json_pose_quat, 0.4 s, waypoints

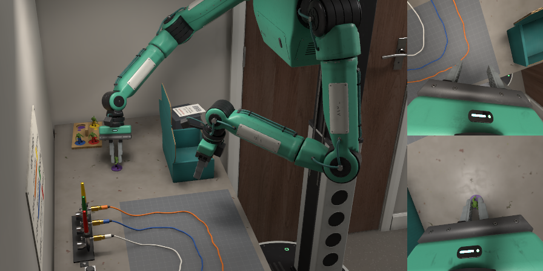R 623 -200 858, 8 41 -91, 98 -20 0, 15. L 401 122 980, 23 -16 -96, -56 -83 0, 60. Base. Camera 824 1594 1966, -24 -84 -49, -96 28 1
{"right": {"position": [0.623, -0.200, 0.858], "rotation": [0.135, -0.757, -0.618, -0.165], "gripper": 0.015}, "left": {"position": [0.401, 0.122, 0.980], "rotation": [0.041, 0.947, -0.291, 0.132], "gripper": 0.060}, "base": [0.000, 0.000, 0.000]}

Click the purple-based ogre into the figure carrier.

{"right": {"position": [0.626, -0.205, 0.872], "rotation": [0.136, -0.758, -0.617, -0.165], "gripper": 0.000}, "left": {"position": [0.401, 0.122, 0.979], "rotation": [0.041, 0.947, -0.290, 0.131]}, "base": [0.000, 0.000, 0.001]}
